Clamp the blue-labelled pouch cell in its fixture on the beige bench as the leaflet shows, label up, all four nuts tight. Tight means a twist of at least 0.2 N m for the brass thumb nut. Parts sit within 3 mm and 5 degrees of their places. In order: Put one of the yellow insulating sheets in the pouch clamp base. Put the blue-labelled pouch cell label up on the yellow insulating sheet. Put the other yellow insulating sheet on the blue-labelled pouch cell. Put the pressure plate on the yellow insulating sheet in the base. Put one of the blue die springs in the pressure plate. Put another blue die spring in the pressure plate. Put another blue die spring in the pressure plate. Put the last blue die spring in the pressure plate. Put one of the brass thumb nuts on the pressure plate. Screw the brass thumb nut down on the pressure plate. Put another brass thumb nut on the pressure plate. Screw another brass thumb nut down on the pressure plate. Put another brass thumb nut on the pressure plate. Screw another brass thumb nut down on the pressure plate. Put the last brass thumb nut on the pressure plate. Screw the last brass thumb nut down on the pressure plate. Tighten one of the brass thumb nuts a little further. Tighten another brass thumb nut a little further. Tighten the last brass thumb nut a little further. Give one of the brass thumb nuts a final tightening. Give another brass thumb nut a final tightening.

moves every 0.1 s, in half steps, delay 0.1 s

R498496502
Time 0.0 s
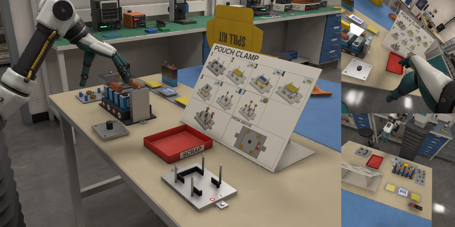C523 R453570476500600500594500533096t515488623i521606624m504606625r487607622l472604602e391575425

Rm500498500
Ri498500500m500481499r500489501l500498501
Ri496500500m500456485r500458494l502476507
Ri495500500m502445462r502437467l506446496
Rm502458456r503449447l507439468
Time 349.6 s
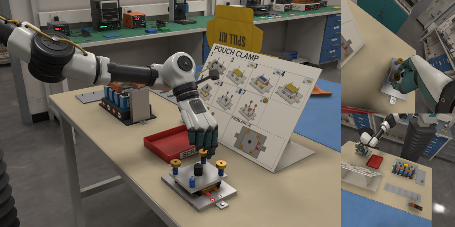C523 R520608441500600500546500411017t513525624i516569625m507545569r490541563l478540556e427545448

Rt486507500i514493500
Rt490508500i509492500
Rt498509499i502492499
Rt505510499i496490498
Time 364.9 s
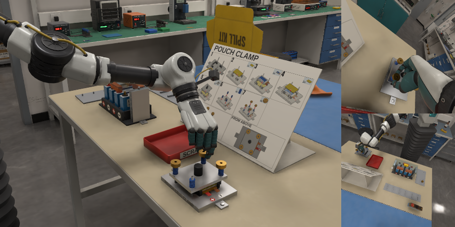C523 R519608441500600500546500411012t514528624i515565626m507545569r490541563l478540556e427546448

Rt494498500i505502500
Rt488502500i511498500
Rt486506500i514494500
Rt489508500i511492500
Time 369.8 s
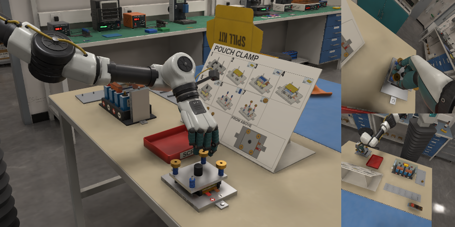C523 R520608441500600500546500411002t501535624i528558626m507545569r490541563l478540556e427546449

Rt511505499i495495497
Rt511506498i493495497
Rt512506498i493494498
Rt512507498i493493498
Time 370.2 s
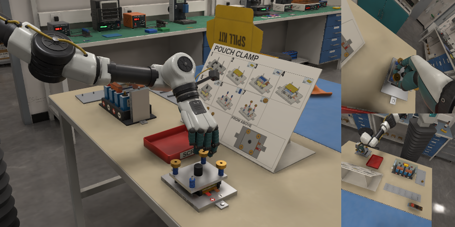C523 R520608441500600500546500411006t504532624i523562625m507545569r490541563l478540556e427546449

Rt512508498
Ri497492497
Rt507508498i499492497
Rt505502499i498499499
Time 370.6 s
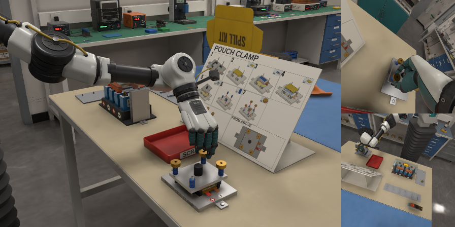C523 R520608441500600500546500411010t509529624i517564626m507545569r490541563l478540556e427546448

Rt505496500i498504500
Rt505495500i499505500
hold
Rt501498500
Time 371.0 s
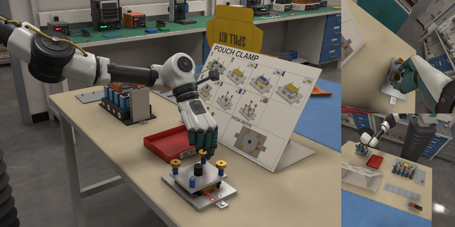C523 R519608441500600500546500411016t514525624i515568625m507545569r490541563l478540556e427546448

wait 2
Rm500500501r500500501l500500501
Rm500500502r500500502l500500502
hold
Rt501496500i500504500m500500502r500500502l500500502
Rm500500502
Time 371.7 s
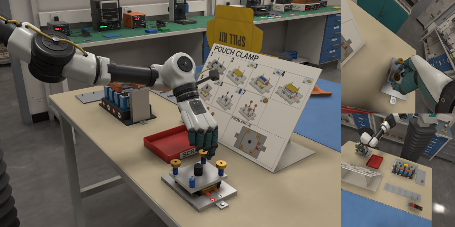C523 R520608441500600500546500411019t515523624i515570625m507545571r490541565l478540558e427546449

Rr500499501
Rm500499503l501499501
R494490500
R494468500
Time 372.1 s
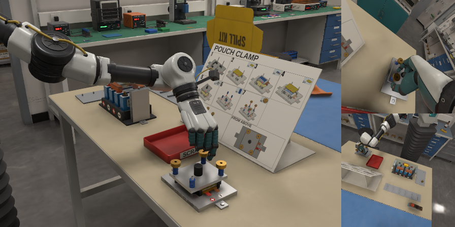C523 R519608441500600500546500411023t515520624i515573625m507544574r490540566l479539559e427545448

R493448507500498500500
R483442534500490500500
R471446561500480500500
R459456584500474502500
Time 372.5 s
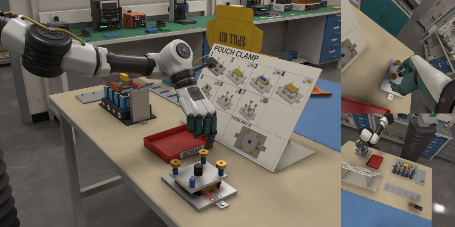C523 R518599446501600500550499414023t515520624i515574625m507544575r490540566l479539559e428540440

R450470602500470502500
R447480615502466502500
R449482614502464502500
R451482616500462502500
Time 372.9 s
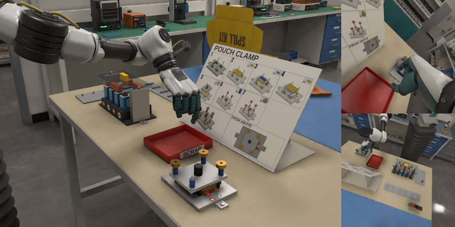C523 R507593471500600500571500430023t515520624i515574625m507544575r490540566l479539559e428533434

R453480616500460500500
R451480616502458500500
R451480616500456500500
R451480616500454500500
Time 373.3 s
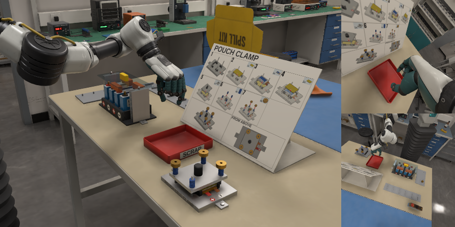C523 R497589496500600499589500455023t515520624i515574625m507544575r490540566l479539559e423549443

R451480614500454500500
R449480614500454500500
R447480613502452500500
R443480611502450500500
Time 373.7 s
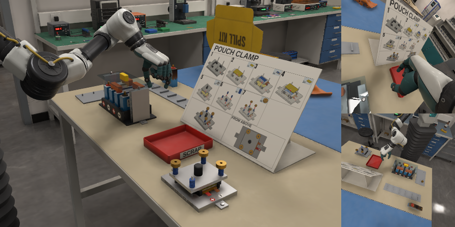C523 R486585520500600500599500489023t515520624i515574625m507544575r490540566l479539559e416563460

R440480607500452500500
R436478607500452500500
R432480606500452500500
R430482604500452500500
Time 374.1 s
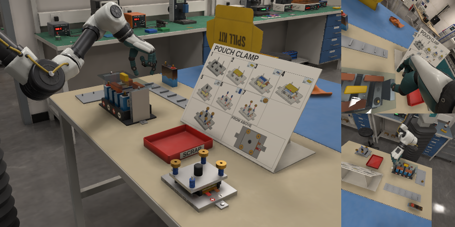C523 R473582543500600499597500524023t515520624i515574625m507544575r490540566l479539559e407570479

R430486604500450500500
R430490604502450502500
R432492602502450502500
R432494602502448500500
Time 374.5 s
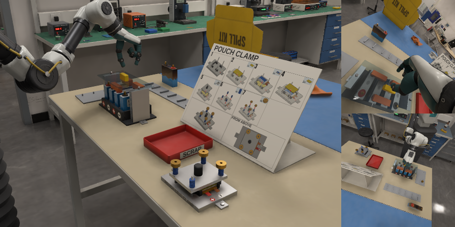C523 R459580566500600500582501558023t515520624i515574625m507544575r490540566l479539559e397571497

R432500602500446500500
R436514601500446500500
R442530599502444500500
R447552595502444500500
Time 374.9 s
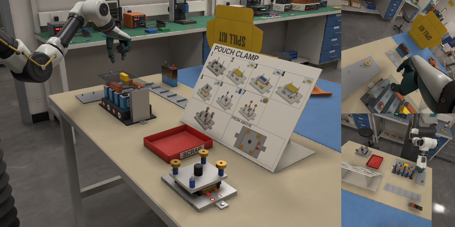C523 R446583588500600499552501586023t515520624i515574625m507544575r490540566l479539559e389567511

R453572592502444500500
R457584584502446500500
R460590573502450500500
R470576549502464500500
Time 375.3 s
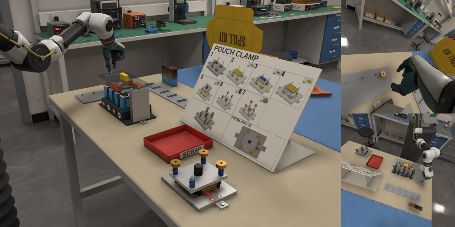C523 R437601607500600499514501599023t515520624i515574625m507544575r490540566l479539559e387560520

R482558526502480500500
R493532507
R498512498502498500500
hold
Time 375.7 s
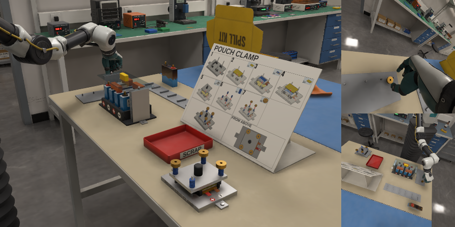C523 R434609611500600500505500600023t515520624i515574625m507544575r490540566l479539559e388558523

hold
hold
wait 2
R500496498
hold
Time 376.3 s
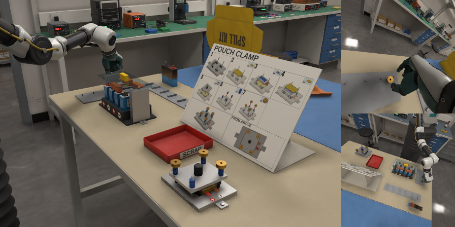C523 R435609610500600500505500600023t515520624i515574625m507544575r490540566l479539559e388558523

hold
R498500498
R498514500
R498530502
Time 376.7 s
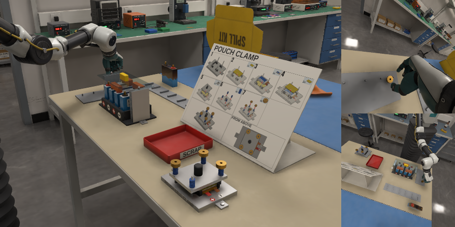C523 R435611610500600500505500600023t515520624i515574625m507544575r490540566l479539559e388557523

R496536502
R496534500
R498530500
R498524498
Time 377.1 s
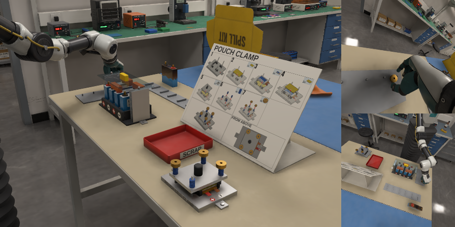C523 R435619611500600500505500600023t515520624i515574625m507544575r490540566l479539559e389555525

R498512498
hold
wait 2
Rt500504500i500495500
hold
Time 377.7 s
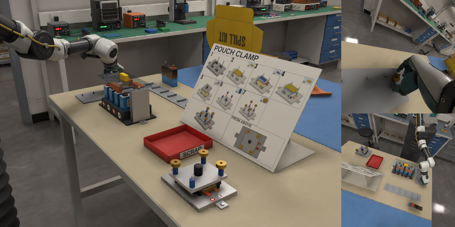C523 R435621611500600500505500600023t515520624i515573625m507544575r490540566l479539559e389554525

Rt500504500
Rt500504500i500495500
Ri500495500
Rt500503500i500495500
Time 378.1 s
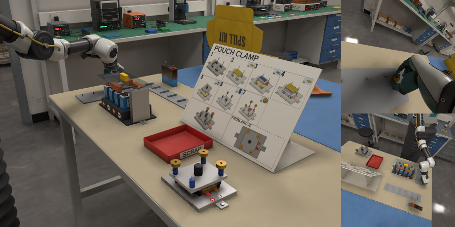C523 R435621611500600500505500600015t516525624i515567625m507544575r490540566l479539559e389554525

Rt500503500i500495500
Rt500499500i500499500
Rt500503499i501495498m500500499
Rt500508498i501491497m500500497r500500497l500500497
